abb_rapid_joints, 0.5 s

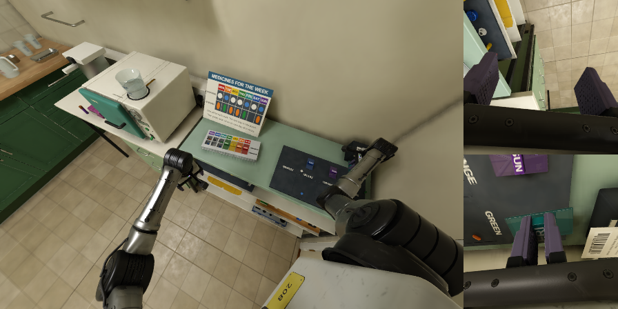R joints 1 26 91 77 -2 -102 60, 42 -753 985, 0 -1 -100, 47 -88 1, 12. L joints 51 -1 -64 74 45 -100 62, 513 -76 1077, 0 0 -100, 0 100 0, 94. Torso joints 582. Base. Camera 210 -45 1714, 37 -34 -87, -67 -74 0
T_ROB_R: MoveAbsJ [1.5,26.1,90.9,76.6,-2.0,-102.2,60.4], vmax, fine, tool0;
T_ROB_R: g_MoveTo 12.0;
T_ROB_L: MoveAbsJ [51.1,-1.0,-63.8,74.4,44.7,-99.9,61.9], vmax, fine, tool0;
T_ROB_L: g_MoveTo 94.0;
Set_torso [581.7];
Set_base [0.0,0.0,0.0];

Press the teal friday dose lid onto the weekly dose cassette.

T_ROB_R: MoveAbsJ [2.9,24.6,89.5,79.0,-2.8,-103.5,61.6], vmax, fine, tool0;
T_ROB_R: g_MoveTo 0.0;
Set_base [0.2,0.1,0.0];
